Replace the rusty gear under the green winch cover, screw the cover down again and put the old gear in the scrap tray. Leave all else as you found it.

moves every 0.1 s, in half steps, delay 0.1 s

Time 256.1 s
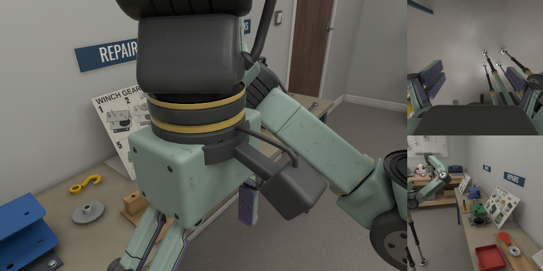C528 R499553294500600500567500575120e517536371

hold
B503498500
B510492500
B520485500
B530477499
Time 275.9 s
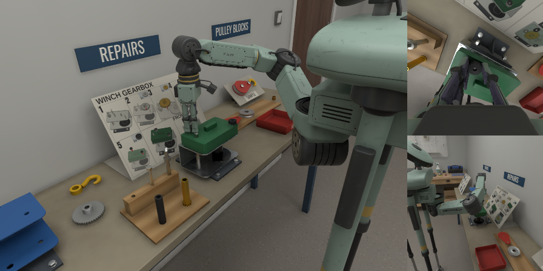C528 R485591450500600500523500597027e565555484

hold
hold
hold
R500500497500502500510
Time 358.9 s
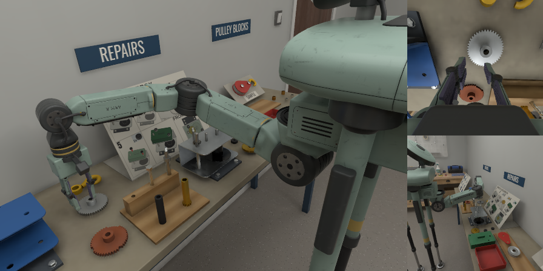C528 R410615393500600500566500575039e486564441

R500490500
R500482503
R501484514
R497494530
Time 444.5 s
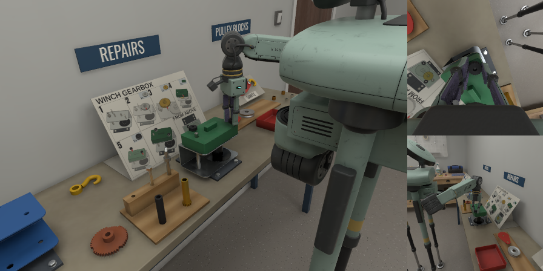C528 R519591460500600500527500404026e607547448

R497500500501614501500e503500500
R499500501500616500500e499502501
R499500501500614500500e500500500
R499500501501616501500e500504503
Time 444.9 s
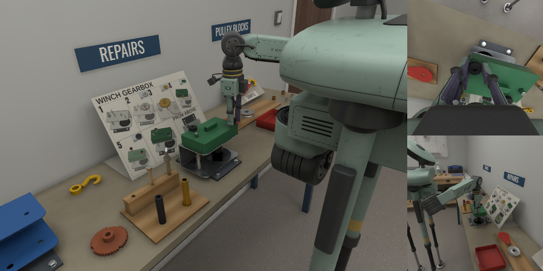C528 R519591459500600500447500415026e607548448

R499500501501616501500e503496497
R499500501500614500500e501496499
R499500501500614500500e500508506
R500500500501606501500e501496496
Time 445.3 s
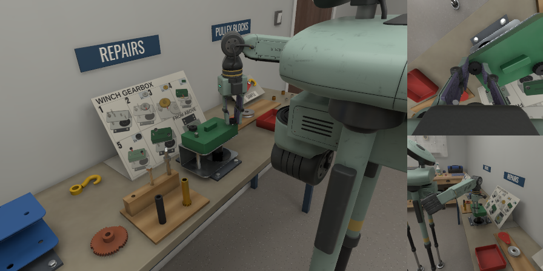C528 R519591459500600500402500481026e607547448

R500500500501570501500
hold
hold
R500500500500500500500
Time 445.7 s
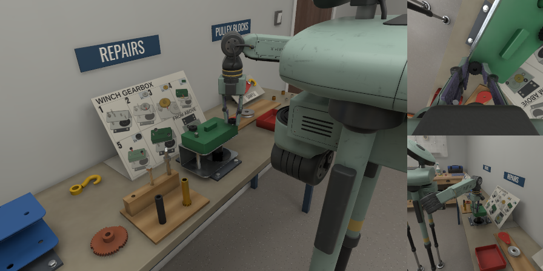C528 R519591459500600501403500522026e607546447

R500500500500500500510
R500500500500498500509
R500500500500488500500
R500500500500452500500
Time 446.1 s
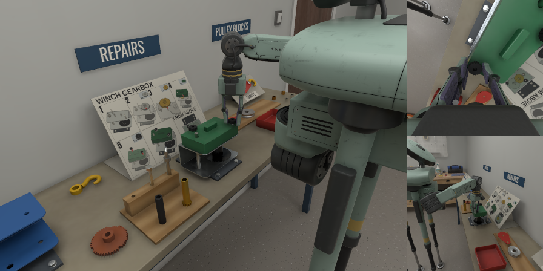C528 R519591459500600500402500521035e607546447

R500500500500412500500
R499500501500390500500e493544529
R500500500500388500500e495524514
R500500500500386500500e499508504
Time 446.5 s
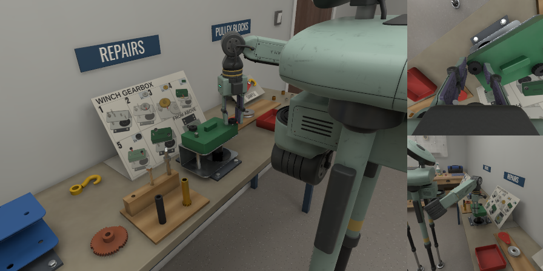C528 R519591460500600500405500469036e606553452

R500502500501384499500e501496499
R500502500501384499500e501492496
R500500500500384500500e500506503
R501498501500384500500e500506503
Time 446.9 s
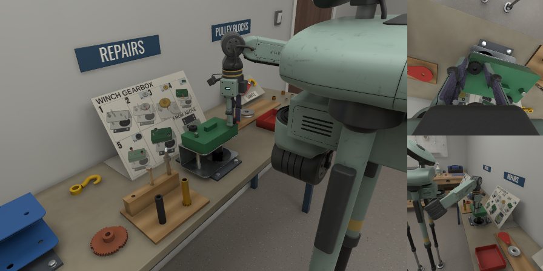C528 R519591459500600501467500406036e606554452

R501500501500384500500e500500500
R500500500501386499500e500500500
R499500499501384499500e499502501
R500500500500386500500e500496497
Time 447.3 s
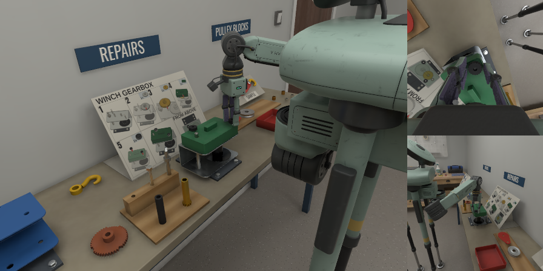C528 R519591460500600501547501412036e606555453

R500500500500386500500e501492496
R500500500500388500500e500500500
R500500500501386499500e499502501
R500500500501384499500e499502501
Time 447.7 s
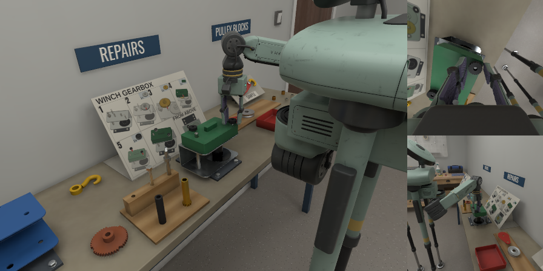C528 R519591460499600500594501465036e606554452

R500500500501384499500e496504504
R500500500500388500500e497504503
R500500500499384499500e501496499
R500500500500384500500e496512507
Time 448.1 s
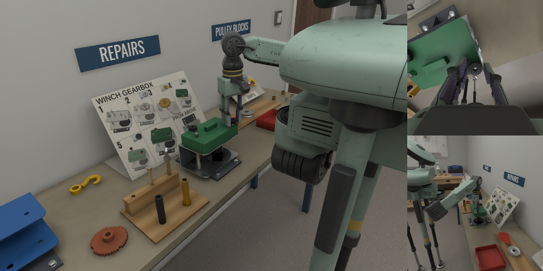C528 R519591460499600501589500545036e606555453

R500500500500392500487e492524515
R500502500500430500500
R500500500501478499500e500498500
R500500500500538500500
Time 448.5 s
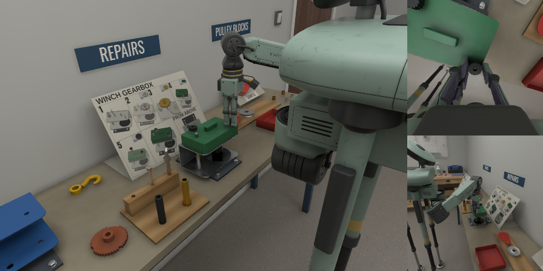C528 R519591460499600500537500593027e605559455

R500500500500588500500e511446467
R500500500500610500500
R499500499500616500500e506458473
R499500499500616500500e502486491
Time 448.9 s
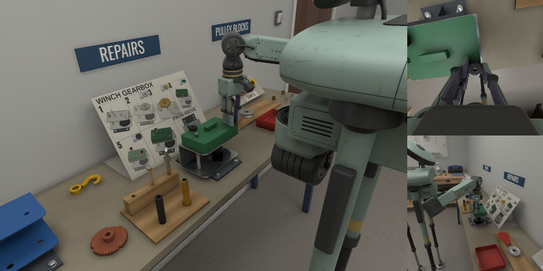C528 R519591460500600500584500555026e607550450

R499500499500614500500e501496499
R499500499500614500500e501496499
R499500499500616500500e499500501
R499500499499616501500e500506503
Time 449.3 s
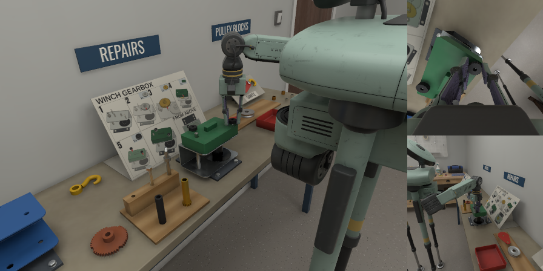C528 R519591460500600500597500475026e607547448

R499500499499616501500e500502500
R499500499500616500500e500498500
R499500499500614500500e500504503
R497500500501616501500e499506504
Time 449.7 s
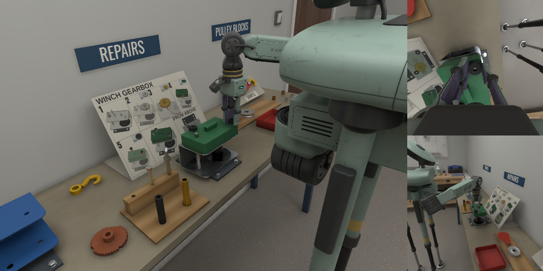C528 R519591460500600500546500411026e607547448

R499500501501614501500e500500500
R499500501500614503500e501498499
R499500501501616501500e501504501
R499500501501614501500e500506503
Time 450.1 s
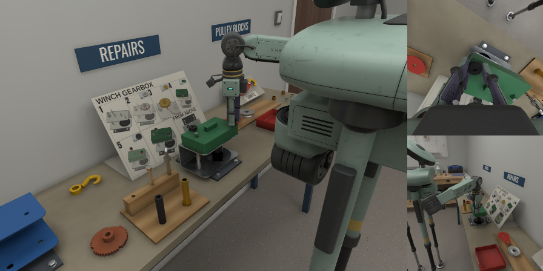C528 R519592459500600500476500403026e607547448

R499498501500616500500e500500500
R500498500500616500500e501496499
R500500500501614501500e501502501
R500500500501616501500e500504503
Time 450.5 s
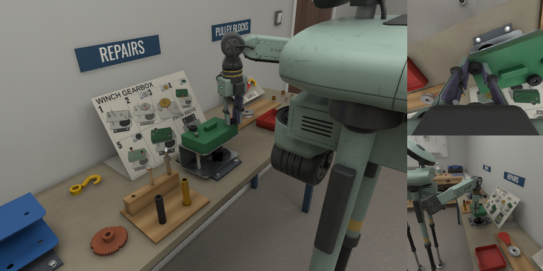C528 R519592459500600500408500461026e607548448

R500500500499610501500e501496496
R500498500499568501500
R500498500500528500500
hold
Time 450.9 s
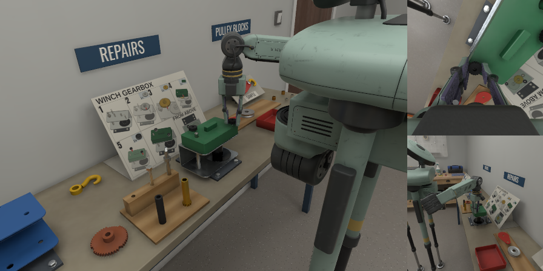C528 R519592460500600500402500522026e607547448

hold
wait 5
R500498500500498500510
R500498500500488500509
R500498500500450500500
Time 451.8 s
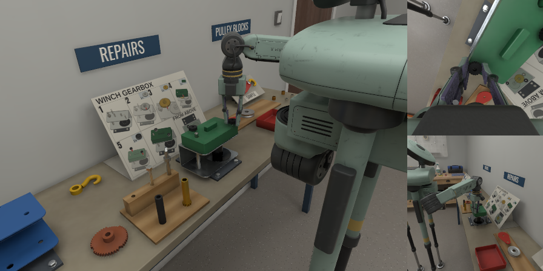C528 R519592460500600500402500522028e607546447

R500500500500412500500
R500500500500390500500e493540526
R500500500501386499500e494524516
R500500500501386499500e496510507
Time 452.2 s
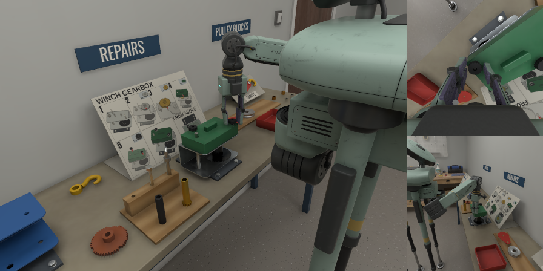C528 R519591460499600500405499470036e606553452

R500502500500388500500e500500500
R500500500500386500500e501494496
R500500500500386500500e501498499
R500500500501388499500e500500500
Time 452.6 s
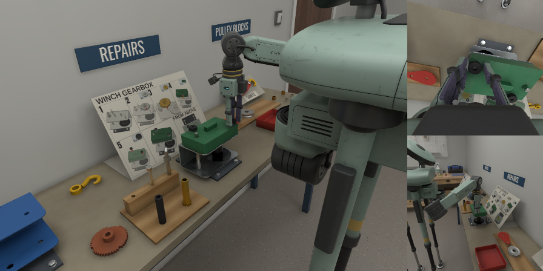C528 R519591460499600500458500409036e606554453

R500500500501384499500e501496499
R501500499500384500500e501494496
R500500500500384500500e501500499
R501500501500386500500e499504501
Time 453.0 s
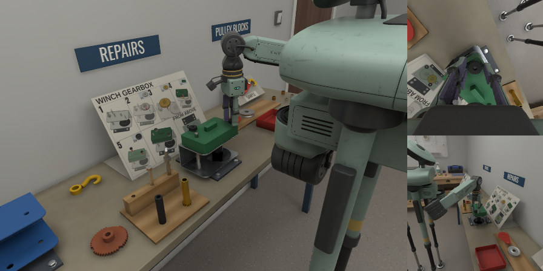C528 R519591459500600500538501407036e606554452

R500500500501386499500e497504503
R500500500501386499500e496504504
R500500500500386500500e499502501
R500500500500388500500e500496497
